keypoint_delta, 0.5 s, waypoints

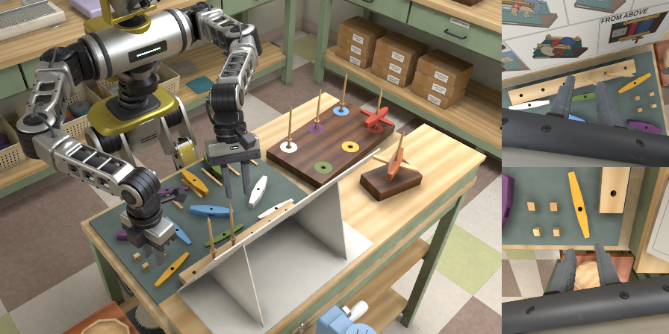R -211 851 659, 0 100 0, 82 0 -57, 27. L -28 754 763, 10 92 -39, -97 0 -25, 29. Base. Camera 964, 0 67 74, 100 0 0

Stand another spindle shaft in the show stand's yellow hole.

R500500500 L491563489493500499494500493 B500500500
